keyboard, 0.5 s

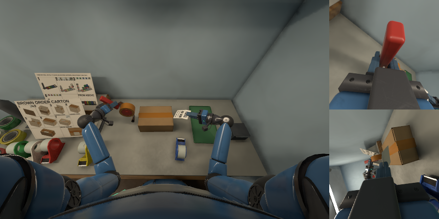R 161 601 426, -83 32 45, 31 95 -10, 0. L -352 583 496, 26 41 88, 79 -61 5, 26. Base. Head 0 52. Camera 814, 0 79 61, 100 0 0

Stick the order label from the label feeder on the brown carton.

R> a112 f3 w24 k3 q15 l5 x1 L> x26
